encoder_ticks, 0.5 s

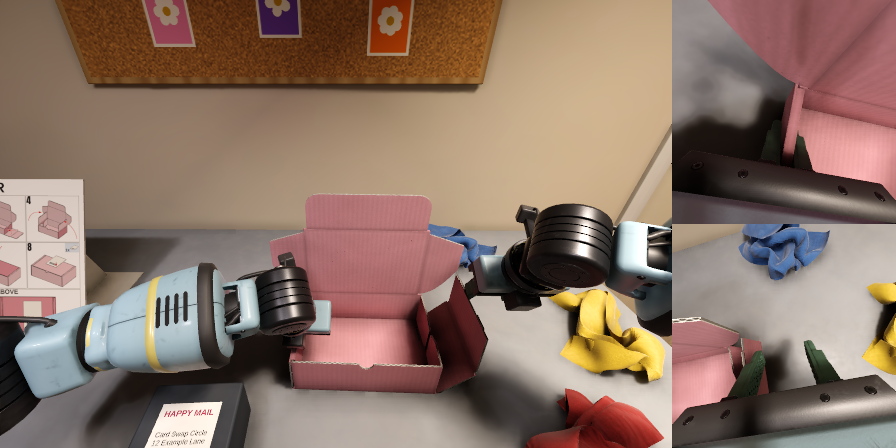R joints 125 53 -95 111 64 -73 65, 590 -259 115, 52 -2 -85, -3 -100 1, 55. L joints 105 23 -86 98 46 -82 74, 596 63 21, 51 -1 -86, -3 -100 -1, 10. Torso joints 357. Base. Head 0 32. Camera 219 0 481, 85 0 -52, 0 -100 0
3473,2650,964,3315,2775,1214,2785,55,3244,2306,1074,3158,2575,1118,2893,10,357,0,0,2048,2048,2407

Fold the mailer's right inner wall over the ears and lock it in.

3460,2511,976,3280,2756,1165,2880,78,3231,2304,1059,3151,2545,1132,2905,9,359,0,0,2048,2048,2406
